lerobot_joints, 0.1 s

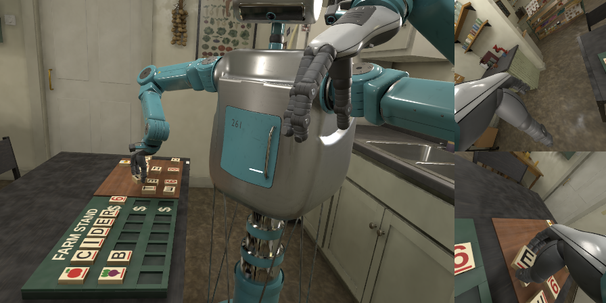R joints 65 80 -109 138 36 -99 165, 233 -422 833, 0 0 -100, -7 -100 0, 46, tips 15 15 124, 21 75 125, 4 76 125. L joints 67 73 -18 131 83 -105 46, 387 339 1183, 0 0 -100, -100 0 0, 96, tips 15 12 123, 21 -106 124, 4 -106 125. Torso joints 320. Base. Camera 709 509 1234, -68 -69 -27, -73 68 9
{"right_j1.pos": 64.9, "right_j2.pos": 80.4, "right_j3.pos": -108.9, "right_j4.pos": 137.6, "right_j5.pos": 35.6, "right_j6.pos": -99.1, "right_j7.pos": 165.0, "right_grip.pos": 47, "right_thumb_x.pos": 15.3, "right_thumb_y.pos": 15.0, "right_thumb_z.pos": 124.5, "right_index_x.pos": 21.0, "right_index_y.pos": 75.5, "right_index_z.pos": 125.4, "right_middle_x.pos": 4.1, "right_middle_y.pos": 75.7, "right_middle_z.pos": 125.3, "left_j1.pos": 67.4, "left_j2.pos": 73.2, "left_j3.pos": -17.5, "left_j4.pos": 130.6, "left_j5.pos": 82.7, "left_j6.pos": -105.4, "left_j7.pos": 45.7, "left_grip.pos": 100, "left_thumb_x.pos": 15.2, "left_thumb_y.pos": 12.0, "left_thumb_z.pos": 123.1, "left_index_x.pos": 21.2, "left_index_y.pos": -105.7, "left_index_z.pos": 124.2, "left_middle_x.pos": 4.1, "left_middle_y.pos": -106.2, "left_middle_z.pos": 125.3, "t1.pos": 320.3, "forward.pos": 0.0, "left.pos": 0.0, "turn_left.pos": 0.0}

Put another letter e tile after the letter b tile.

{"right_j1.pos": 67.4, "right_j2.pos": 67.4, "right_j3.pos": -108.2, "right_j4.pos": 136.2, "right_j5.pos": 37.3, "right_j6.pos": -105.4, "right_j7.pos": 164.2, "right_grip.pos": 32, "right_thumb_x.pos": 15.3, "right_thumb_y.pos": 23.0, "right_thumb_z.pos": 123.5, "right_index_x.pos": 21.0, "right_index_y.pos": 69.6, "right_index_z.pos": 124.3, "right_middle_x.pos": 4.1, "right_middle_y.pos": 71.8, "right_middle_z.pos": 124.3, "left_j1.pos": 67.2, "left_j2.pos": 73.3, "left_j3.pos": -17.4, "left_j4.pos": 130.7, "left_j5.pos": 82.7, "left_j6.pos": -105.2, "left_j7.pos": 45.6, "left_grip.pos": 100, "left_thumb_x.pos": 15.2, "left_thumb_y.pos": 12.0, "left_thumb_z.pos": 123.1, "left_index_x.pos": 21.2, "left_index_y.pos": -105.7, "left_index_z.pos": 124.2, "left_middle_x.pos": 4.1, "left_middle_y.pos": -106.2, "left_middle_z.pos": 125.3, "t1.pos": 320.6, "forward.pos": -0.1, "left.pos": -0.1, "turn_left.pos": 0.0}
